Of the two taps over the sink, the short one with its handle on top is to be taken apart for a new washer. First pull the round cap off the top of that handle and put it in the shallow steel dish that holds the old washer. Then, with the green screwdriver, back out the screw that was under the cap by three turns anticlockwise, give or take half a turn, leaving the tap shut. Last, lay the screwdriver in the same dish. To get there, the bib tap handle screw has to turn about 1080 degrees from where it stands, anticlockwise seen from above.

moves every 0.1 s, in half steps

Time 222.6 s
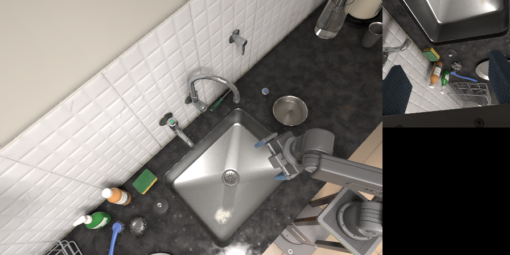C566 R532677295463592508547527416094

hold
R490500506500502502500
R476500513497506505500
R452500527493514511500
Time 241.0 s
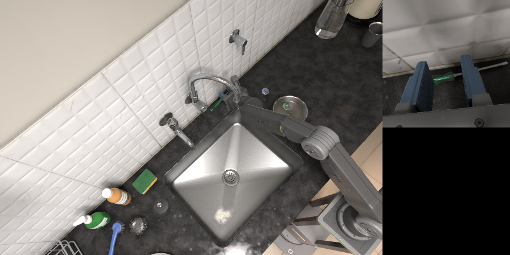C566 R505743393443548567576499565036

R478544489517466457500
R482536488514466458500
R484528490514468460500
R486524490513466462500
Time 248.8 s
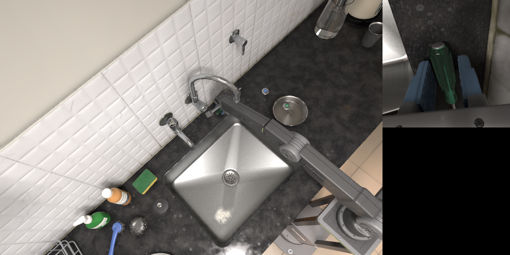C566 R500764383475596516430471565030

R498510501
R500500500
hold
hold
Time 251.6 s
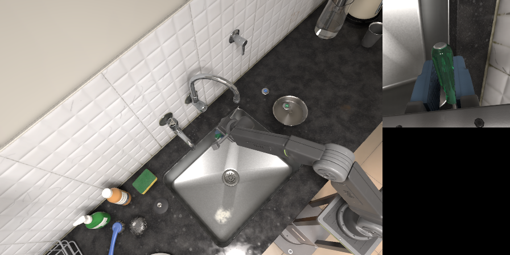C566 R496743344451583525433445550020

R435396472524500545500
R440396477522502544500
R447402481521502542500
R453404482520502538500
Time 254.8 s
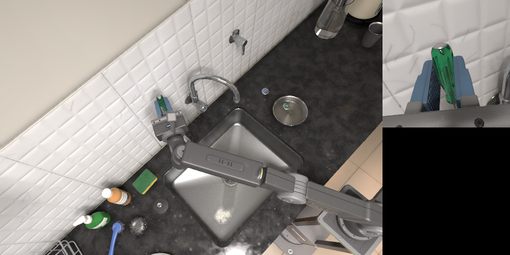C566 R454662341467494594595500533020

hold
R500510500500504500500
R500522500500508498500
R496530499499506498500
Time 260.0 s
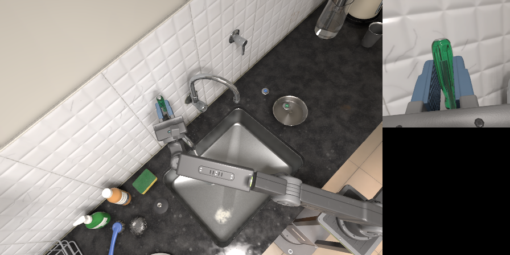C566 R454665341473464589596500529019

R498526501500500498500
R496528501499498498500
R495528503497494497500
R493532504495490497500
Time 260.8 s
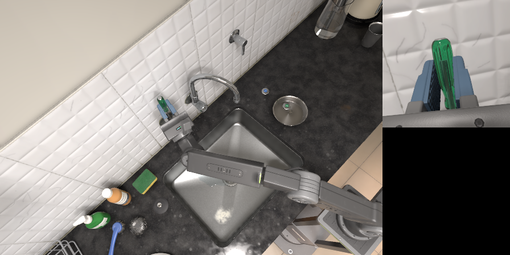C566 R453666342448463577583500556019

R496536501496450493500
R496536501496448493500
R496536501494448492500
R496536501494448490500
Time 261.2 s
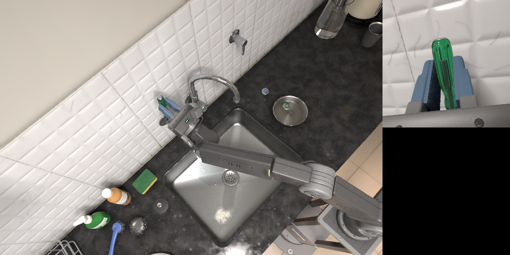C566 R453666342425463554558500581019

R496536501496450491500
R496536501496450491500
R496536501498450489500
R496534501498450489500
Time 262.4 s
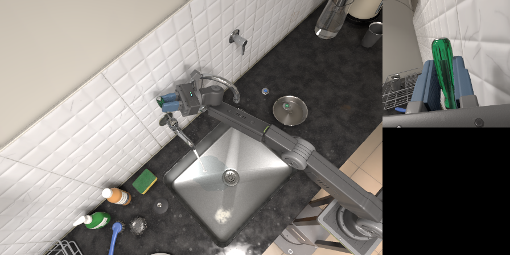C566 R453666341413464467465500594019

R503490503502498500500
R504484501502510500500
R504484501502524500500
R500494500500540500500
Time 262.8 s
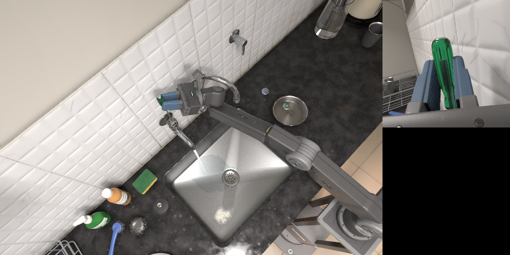C566 R453664341410463477475499597019

R500498500500552500500
R498498500500560500500
R500500502500566500500
R500502500500566498500
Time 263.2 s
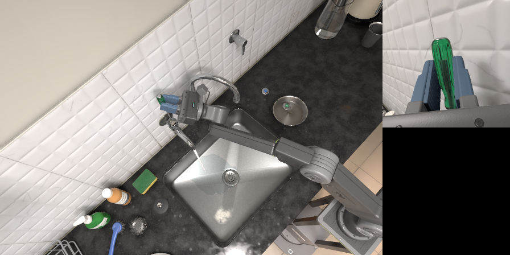C566 R453664341409463517519499598019

R500502500500566498500
R500502502500564500500
R498500500500562502500
R498500500500562500500
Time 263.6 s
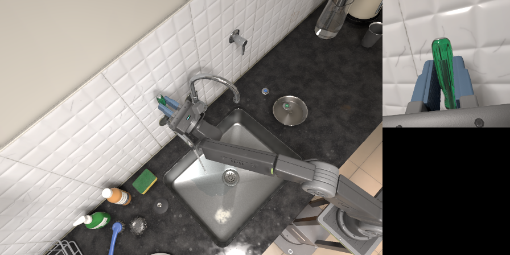C566 R453664341425463555560499580019

R500500502500566500500
R501500502500568500500
R500502502498566500500
R502502500498558500500
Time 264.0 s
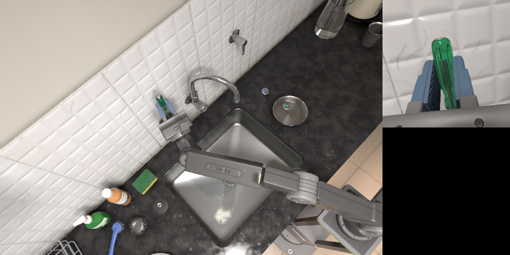C566 R453664341458463583590500545019

R502506500500542500500
R502506500500526500500
R502502500500512500500
hold
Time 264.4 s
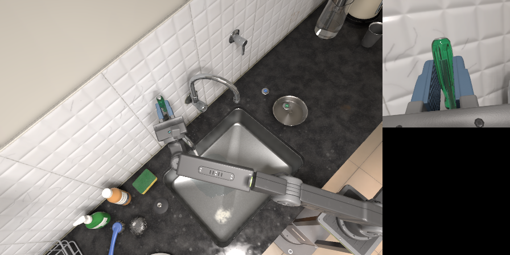C566 R454665341473464589596500529019

hold
hold
hold
hold
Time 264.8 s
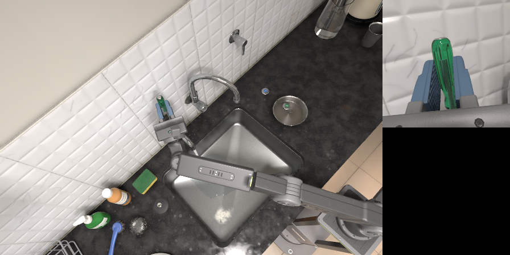C566 R454664341473463589596500529019

hold
R500506500
R498514500502502500500
R496528501499502498500
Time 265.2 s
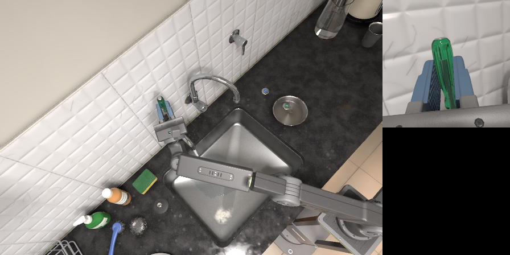C566 R453666341473463589596499528019

R493540502495500497500
R491542504493494496500
R489548503493488494500
R491550504491474494500
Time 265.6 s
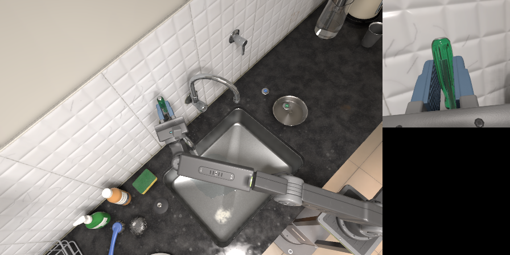C566 R453666342471463588595500531019

R491554502491458494500
R491554502491450494500
R492554500492448492500
R494554501490448491500
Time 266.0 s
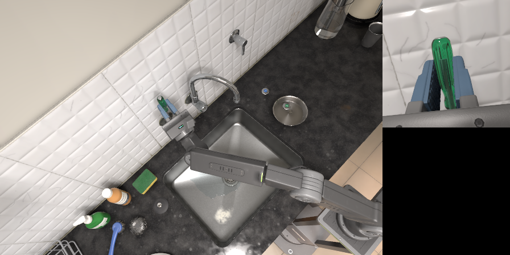C566 R453666342442462572578500563019

R494556501490448489500
R494556501490448489500
R494554501491448487500
R494554501493448488500
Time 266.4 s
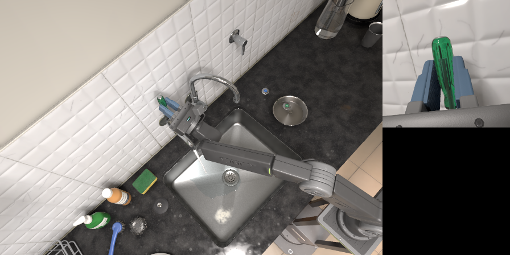C566 R453666342421462548552500585019

R494554501493448488500
R494552501495448488500
R494552501495448486500
R494550501495448486500
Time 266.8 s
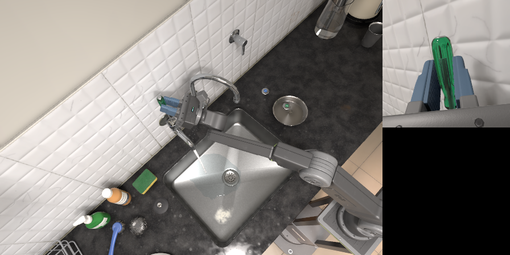C566 R453667341409462517518500598019

R494550501495448488500
R494548501497448489500
R494548501497450489500
R493548502497454489500
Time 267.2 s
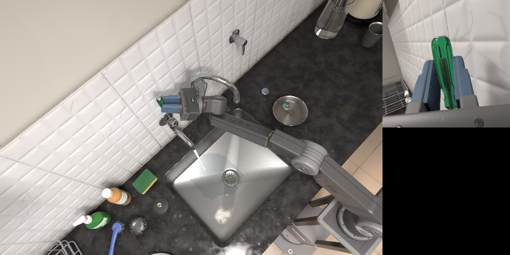C566 R453667341409462483482500598019

R493546504497456489500
R495532503498468491500
R503506503500484498500
R505490503500500500500
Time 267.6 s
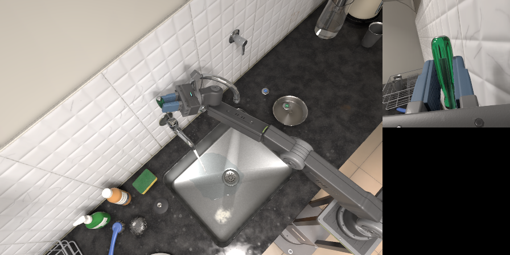C566 R453667341413462467464500593019

R505484503500510500500
R502482500502526500500
R498492500500542500500
R500496500500554500500
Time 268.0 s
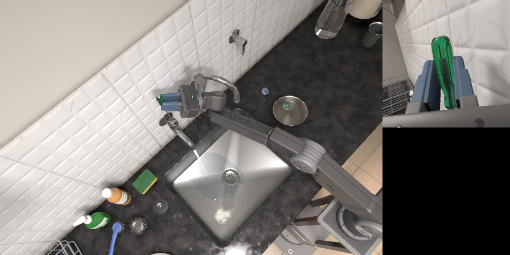C566 R453664341408462487486500599019

R500500500500564500500
R500502500500568500500
R500502500500566500500
R500502502500564500500
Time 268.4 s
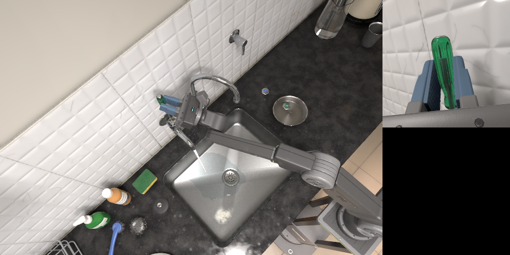C566 R453664341413462530532500595019

R500500502500564500500
R500498500500564500500
R500500500498566500500
R500502502498568500500
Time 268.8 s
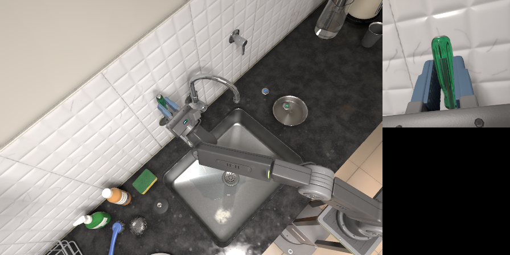C566 R453664341435462566571500570019

R500502502500568498500
R500502502500564498500
R502504500498554500500
R502506500498538500500
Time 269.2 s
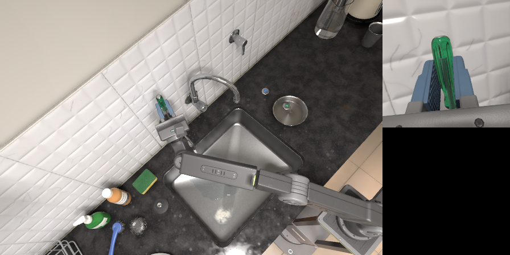C566 R453664341468463587594500535019

R502502500500522500500
R502500500
hold
R500500500
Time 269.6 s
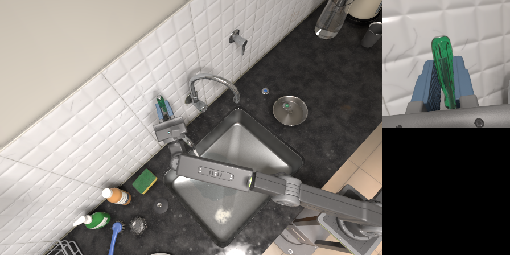C566 R454665341473463589596500529019

hold
hold
hold
hold
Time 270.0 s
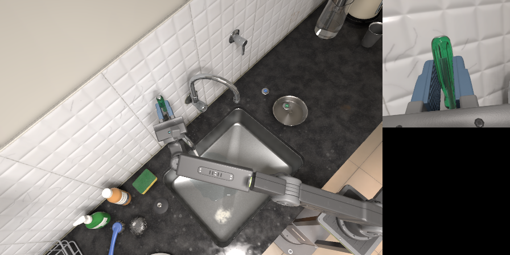C566 R454665341473462589596500529019

hold
hold
R502484499
R503470495498500500500
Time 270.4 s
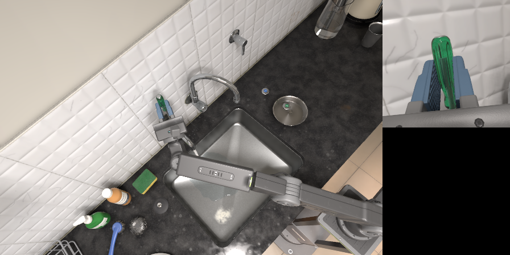C566 R454663341473463589596500529019

R511476478493500496500
R516502459483498494500
R512544441474496490500
R504580431466496486500
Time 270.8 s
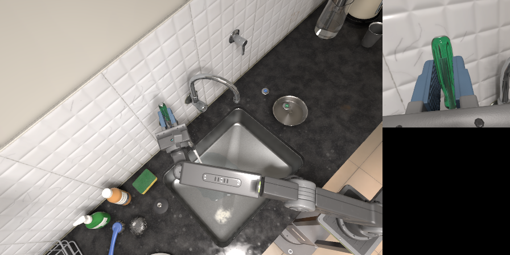C566 R456667332470477592595498531019

R497600427463496485500
R491602428463496483500
R489604427463496483500
R491604426463496481500
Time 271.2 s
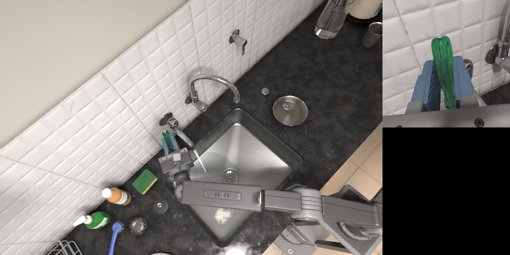C566 R455688316466506594594496534019

R494602422463496481500
R495598419462496480500
R498598417461494482500
R500596416459494482500
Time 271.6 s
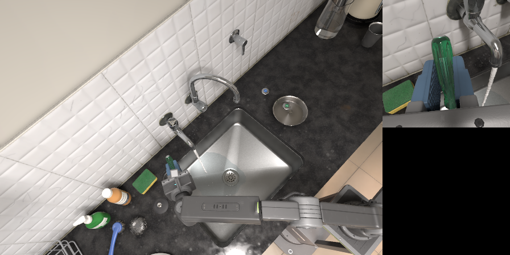C566 R454709299465536587592493539019

R504594415460494480500
R505592413458494479500
R507594411457494481500
R508594409455492481500
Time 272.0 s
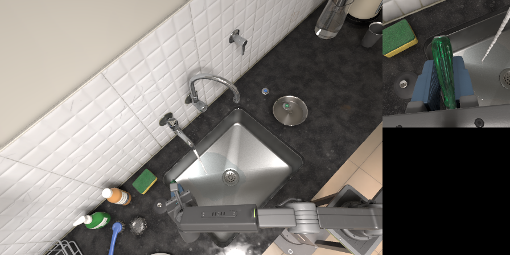C566 R455729281469565570589493545019

R512590408455492481500
R512588408455492481500
R512588410459494484500
R512586418463494485500
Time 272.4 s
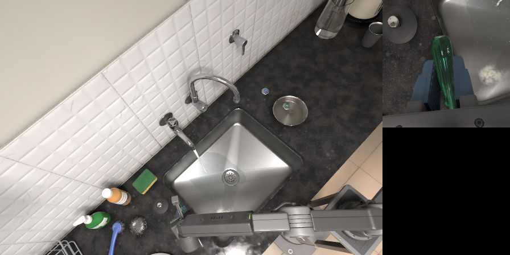C566 R458748262476586545586497551019

R511580437472494489500
R508568459479496493500
R503548478
R502532492496500499500
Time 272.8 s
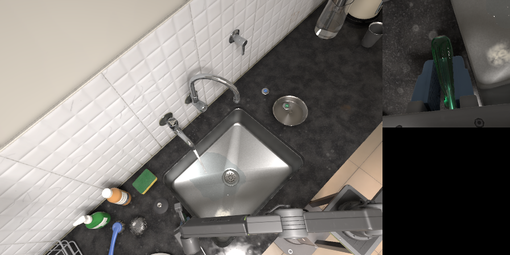C566 R459760254479592533584500554019

R500514498
hold
hold
hold
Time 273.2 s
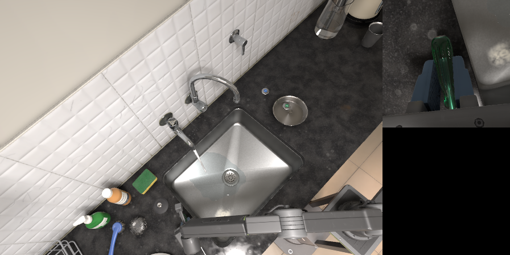C566 R459761254479592533585500553019

hold
R500502500
R500508500
R500512500
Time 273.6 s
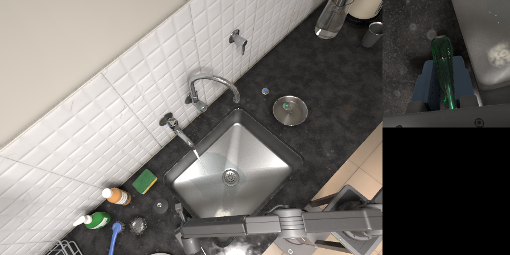C566 R459762254479592533585500553019

R500512500
R500510500
R500510500
R500512500
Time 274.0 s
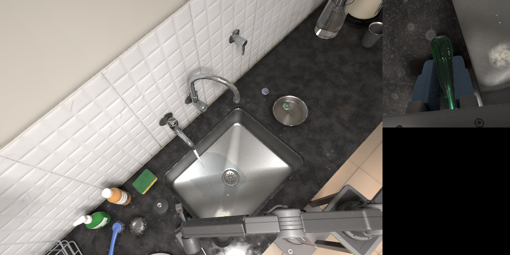C566 R459764254479592533585500553019

R500500500
hold
hold
hold
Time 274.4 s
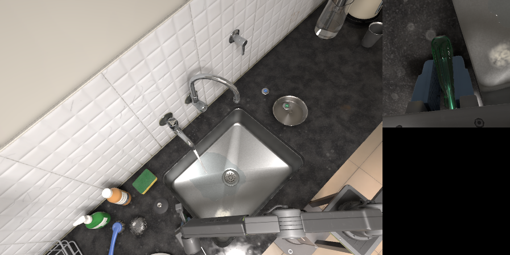C566 R459764254479592533584500553019

hold
hold
R500500500500500500522
hold
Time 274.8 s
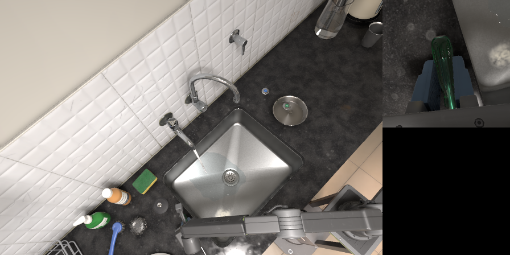C566 R459764254479592533585500553019

hold
hold
hold
hold
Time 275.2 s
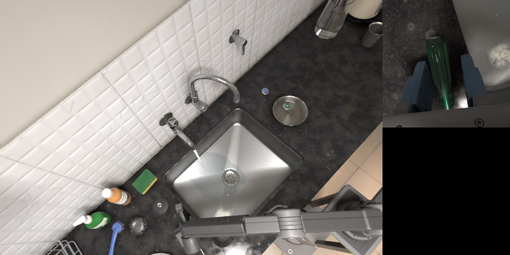C566 R459764254479592533584500553040

hold
hold
hold
hold
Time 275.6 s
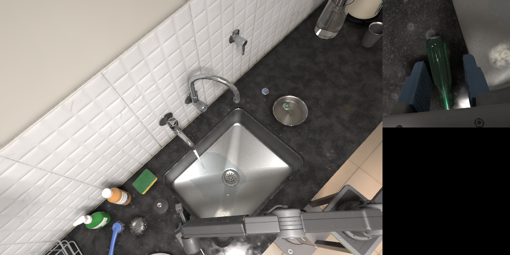C566 R459764254479592533585500553041

R503486497
R505468495502500500500
R503442515515494506500
R498428543528490511500
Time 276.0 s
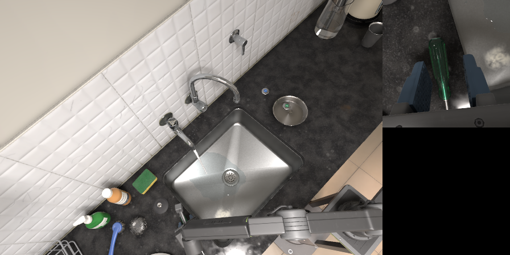C566 R460756256476589539583498556041

R487426571540486514500
R478438589546482515518
R473442596549480518500
R469438595549478518500
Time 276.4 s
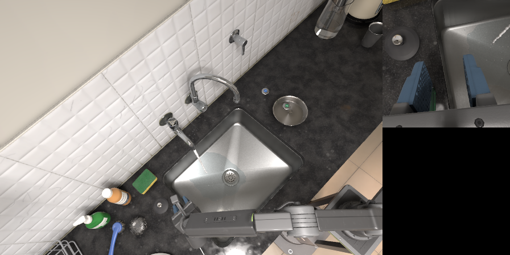C566 R455742274460569561576488564041

R463434592547474518500
R462430590547472518500
R459424585542470521500
R457420582538468520500
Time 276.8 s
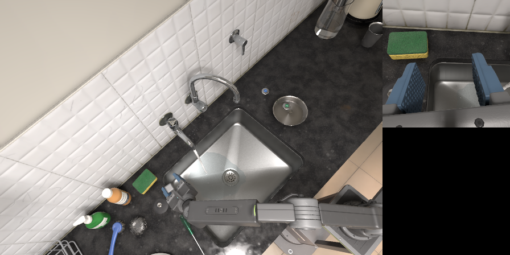C566 R447727292439541568564476573059

R458418580532468520500
R460418579524468520500
R466420580512468519500
R474426582500470518500
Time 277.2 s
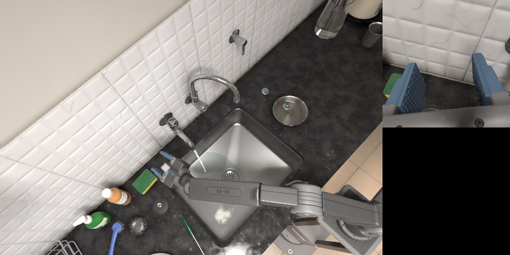C566 R439710309420522556550473582059

R483432580489472518500
R493438572484476517500
R500448560483480512500
R505458547484484508500
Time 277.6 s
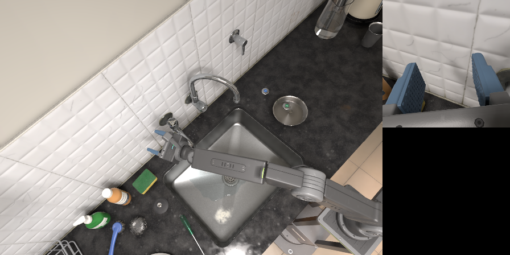C566 R438699323410519539538487592059

R509464541484486506500
R511466538484486506500
R518470537485486503500
R526472537486484499500
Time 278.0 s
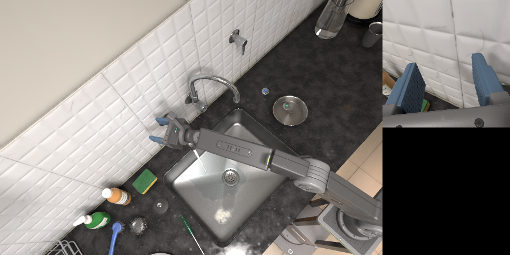C566 R441692331406520528528499596059

R546482538485478486500
R568498541486472472500
R578526533491474459500
R569552523497482454500
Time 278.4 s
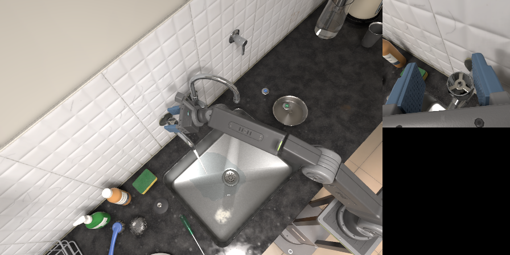C566 R455694339409542509511503599059

R533566516500488459500
R499568514501494469500
R473556508502498484500
R465538502
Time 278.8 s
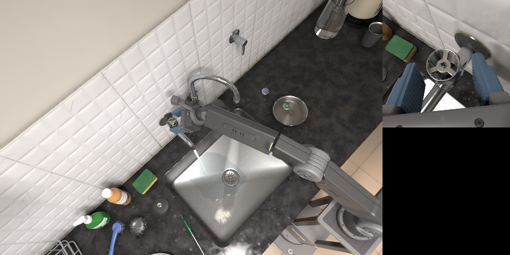C566 R454706341418557506508500600059

R471524501
R482514500500500500500
R492504500
hold
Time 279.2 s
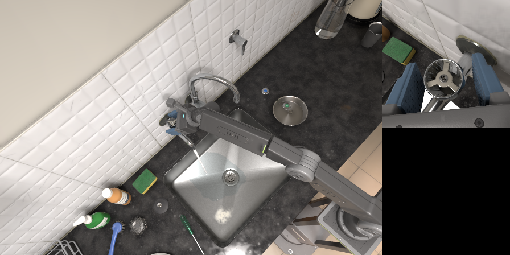C566 R451708341418557506508500600059

hold
hold
R498500500
R498498500502500500478
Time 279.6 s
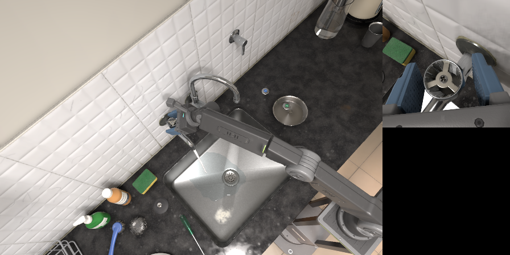C566 R451708341418557506508500600059

hold
hold
hold
hold
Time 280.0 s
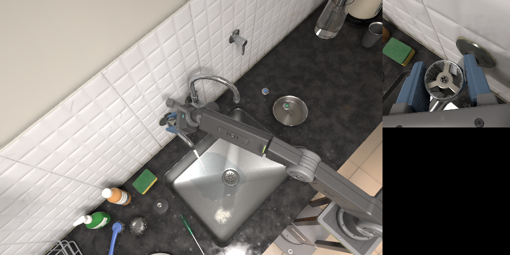C566 R450708341418557506508500600040

hold
R500500500500502500500
R501500502500520500500
R501502504500540500500
